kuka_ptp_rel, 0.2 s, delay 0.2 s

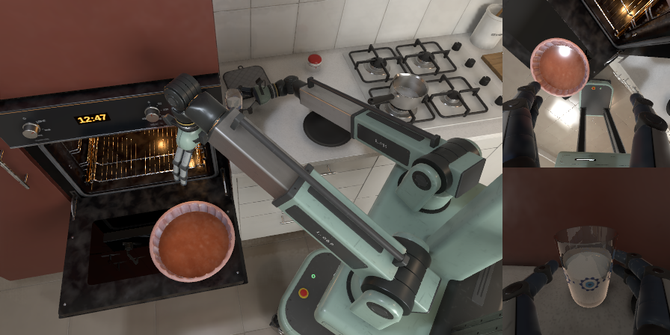R joints 24 70 263 87 -74 -18, 789 -238 52, 61 78 -14, 79 -62 0, 80, tips 0 -50 145, 12 47 147, -12 47 147. L joints 0 112 173 0 -112 90, 598 169 297, 0 0 -100, 0 -100 0, 126, tips 0 75 145, 12 -74 147, -12 -74 147. Torso joints 715. Camera 185 515 1042, 32 -45 -83, -82 -57 0

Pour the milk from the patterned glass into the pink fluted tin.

R: GRIP(70.1)
R: SET_index({index_x 0.0, index_y -1.2, index_z 0.0})
R: SET_middle({middle_x 0.0, middle_y -1.2, middle_z 0.0})
